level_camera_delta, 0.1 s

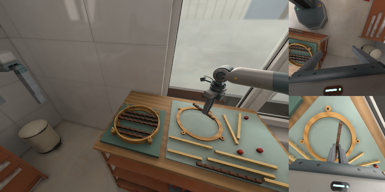R 387 474 480, 1 100 0, 90 -1 44, 11. L -453 241 302, 0 100 0, -100 0 -7, 128. Base. Camera 561, 0 59 81, 100 0 0

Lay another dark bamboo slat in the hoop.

R426493508500478501489 L500500500500500500500 B500500500
